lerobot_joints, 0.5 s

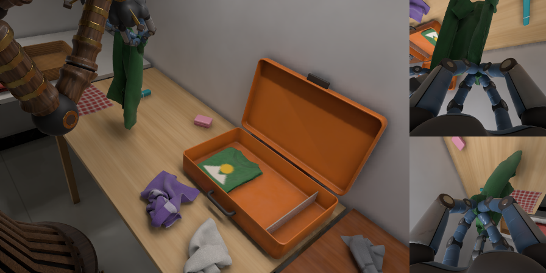R joints -12 16 -14 129 8 -115 -95, 594 20 439, 41 27 -87, -60 80 -3, 11, tips 0 -16 175, 12 0 173, -2 15 174, -13 -2 173. L joints 65 41 -83 136 42 -99 -12, 589 153 438, 42 -26 -87, -36 83 -43, 8, tips 0 15 176, 14 2 174, 2 -12 174, -12 1 174. Torso joints 575. Base. Camera 101 -931 850, 52 59 -61, 79 -61 8
{"right_j1.pos": -12.1, "right_j2.pos": 16.1, "right_j3.pos": -14.1, "right_j4.pos": 129.0, "right_j5.pos": 8.1, "right_j6.pos": -114.8, "right_j7.pos": -94.9, "right_grip.pos": 6, "right_thumb_x.pos": 0.0, "right_thumb_y.pos": -16.0, "right_thumb_z.pos": 175.0, "right_index_x.pos": 11.8, "right_index_y.pos": 0.4, "right_index_z.pos": 172.9, "right_middle_x.pos": -1.8, "right_middle_y.pos": 14.5, "right_middle_z.pos": 173.6, "right_ring_x.pos": -13.3, "right_ring_y.pos": -1.9, "right_ring_z.pos": 173.3, "left_j1.pos": 65.0, "left_j2.pos": 40.7, "left_j3.pos": -83.4, "left_j4.pos": 136.1, "left_j5.pos": 41.9, "left_j6.pos": -98.8, "left_j7.pos": -12.1, "left_grip.pos": 4, "left_thumb_x.pos": 0.0, "left_thumb_y.pos": 15.1, "left_thumb_z.pos": 175.7, "left_index_x.pos": 14.1, "left_index_y.pos": 1.6, "left_index_z.pos": 173.7, "left_middle_x.pos": 2.4, "left_middle_y.pos": -12.5, "left_middle_z.pos": 174.5, "left_ring_x.pos": -11.9, "left_ring_y.pos": 0.6, "left_ring_z.pos": 174.0, "t1.pos": 575.5, "forward.pos": 0.0, "left.pos": 0.0, "turn_left.pos": 0.0}

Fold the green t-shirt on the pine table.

{"right_j1.pos": -12.0, "right_j2.pos": 15.3, "right_j3.pos": -14.2, "right_j4.pos": 128.8, "right_j5.pos": 7.9, "right_j6.pos": -113.8, "right_j7.pos": -95.2, "right_grip.pos": 0, "right_thumb_x.pos": 0.0, "right_thumb_y.pos": -1.4, "right_thumb_z.pos": 165.7, "right_index_x.pos": -7.3, "right_index_y.pos": 0.0, "right_index_z.pos": 159.6, "right_middle_x.pos": 0.0, "right_middle_y.pos": -6.4, "right_middle_z.pos": 160.3, "right_ring_x.pos": 7.1, "right_ring_y.pos": -0.1, "right_ring_z.pos": 159.5, "left_j1.pos": 65.7, "left_j2.pos": 40.3, "left_j3.pos": -84.4, "left_j4.pos": 135.6, "left_j5.pos": 41.2, "left_j6.pos": -98.0, "left_j7.pos": -12.7, "left_grip.pos": 0, "left_thumb_x.pos": 0.0, "left_thumb_y.pos": -0.9, "left_thumb_z.pos": 165.5, "left_index_x.pos": -7.9, "left_index_y.pos": -0.4, "left_index_z.pos": 159.5, "left_middle_x.pos": 0.2, "left_middle_y.pos": 10.4, "left_middle_z.pos": 159.1, "left_ring_x.pos": 9.7, "left_ring_y.pos": -0.2, "left_ring_z.pos": 159.5, "t1.pos": 610.2, "forward.pos": -0.2, "left.pos": 0.0, "turn_left.pos": 0.0}
